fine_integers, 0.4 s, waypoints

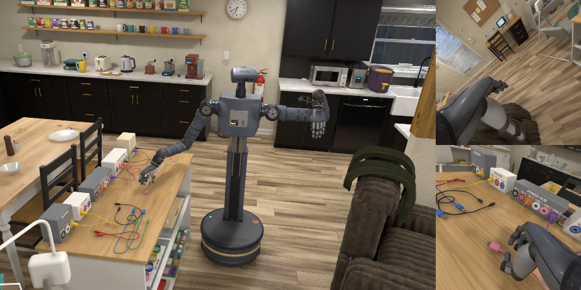R 476 -548 39, 34 13 -93, 36 -93 0, 7, tips 17 31 106, 18 63 108, 6 43 75, -10 40 66, -22 39 60. L 410 452 472, 0 0 -100, -100 0 0, 96, tips 15 12 123, 21 -106 124, 4 -106 125, -13 -107 122, -28 -104 102. Base. Camera 2273 87 1198, -90 -9 -42, -12 99 4
47587,-54814,3939,-29766,-5554,-5572,730,1718,3061,10620,1768,6258,10829,627,4325,7462,-973,4028,6604,-2151,3923,5964,41000,45209,47229,22210,-22215,-4,9600,1501,1199,12308,2111,-10566,12424,400,-10620,12530,-1256,-10691,12154,-2816,-10437,10222,0,0,0

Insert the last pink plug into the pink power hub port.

48987,-54978,-368,-30093,-4318,-5604,719,1727,3035,10663,1731,6265,10821,623,4325,7472,-1051,4091,6585,-2107,3928,5904,41018,45180,47233,22208,-22216,1,9600,1501,1196,12309,2111,-10564,12424,400,-10617,12530,-1256,-10692,12154,-2815,-10436,10223,7,0,-2
